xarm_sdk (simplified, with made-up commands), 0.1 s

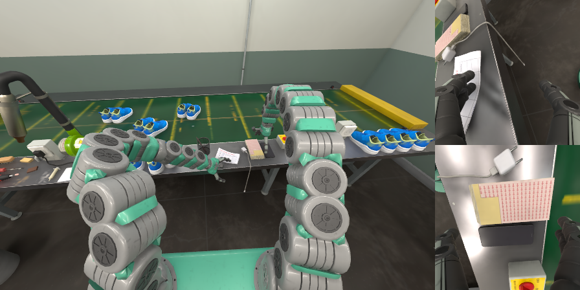R 715 -324 848, 1 1 -100, 100 3 2, 126, tips 0 -89 137, 12 87 139, -12 87 139. L 567 -80 767, 21 -69 -70, -82 26 -50, 110, tips 0 64 146, 12 -63 147, -12 -63 146. Camera 32 -4 1496, 72 -3 -69, -5 -100 0
right.set_servo_cartesian([715.2, -323.7, 847.8, 179.1, -0.5, 91.9])
right.set_gripper_position(850)
right.move_thumb(0.0, -88.9, 136.8)
right.move_index(11.5, 87.2, 138.6)
right.move_middle(-11.5, 87.3, 138.5)
left.set_servo_cartesian([567.2, -79.5, 767.1, -144.1, -30.6, -127.9])
left.set_gripper_position(741)
left.move_thumb(0.0, 64.0, 145.8)
left.move_index(11.5, -63.0, 147.0)
left.move_middle(-11.5, -63.0, 146.4)

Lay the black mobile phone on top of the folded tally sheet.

right.set_servo_cartesian([711.0, -358.9, 829.0, 179.9, -0.2, 91.5])
right.move_thumb(0.0, -88.8, 136.8)
right.move_index(11.5, 87.1, 138.4)
right.move_middle(-11.5, 86.7, 138.5)
left.set_servo_cartesian([567.2, -79.8, 766.8, -144.4, -30.7, -127.8])
left.set_gripper_position(730)
left.move_thumb(0.0, 64.1, 145.7)
left.move_index(11.5, -63.3, 146.9)
left.move_middle(-11.5, -59.1, 147.2)
